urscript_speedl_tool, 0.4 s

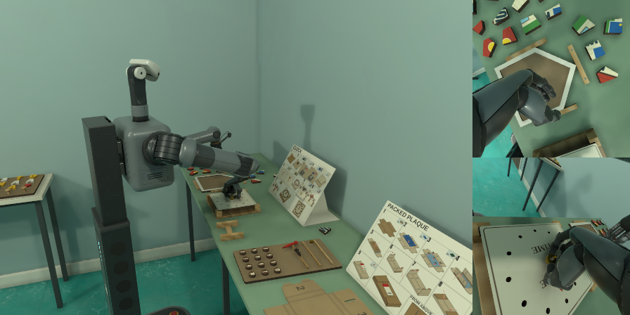R -34 788 1681, 0 100 -5, -82 3 57, 7, tips 17 29 107, 25 61 108, 6 44 71, -13 40 63. L -74 722 1950, 42 70 -58, 28 -70 -65, 29, tips 17 -24 124, 26 -69 125, 6 -70 125, -15 -70 121. Base. Camera 830, -1 32 95, 100 2 0

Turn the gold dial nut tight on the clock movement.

speedl(in_tool([-0.001, -0.006, 0.001, -0.07, 0.03, 1.45]), a=5) # right
rq_move(255) # right
set_thumb([0.000, 0.006, -0.001]) # right
set_index([-0.001, -0.007, -0.001]) # right
set_middle([0.000, 0.000, -0.007]) # right
set_ring([0.000, 0.001, -0.007]) # right
speedl(in_tool([0.000, 0.000, 0.000, 0.00, 0.00, 0.00]), a=5) # left
rq_move(179) # left
set_thumb([0.000, 0.000, 0.000]) # left
set_index([0.000, 0.000, 0.000]) # left
set_middle([0.000, 0.000, 0.000]) # left
set_ring([0.000, 0.000, 0.000]) # left
set_base([0.000, 0.000, 0.000])
